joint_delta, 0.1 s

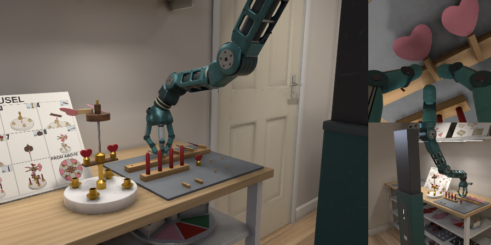R joints -3 24 55 24 -49 141, 550 63 855, -5 0 -100, -85 -53 4, 24, tips 0 -20 153, 18 10 152, -18 10 153. Torso joints 832. Base. Camera -368 689 1162, 77 -61 -18, -62 -78 0

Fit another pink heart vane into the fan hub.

R499510452515536477501t500499500i500500500m500500500 B500500500
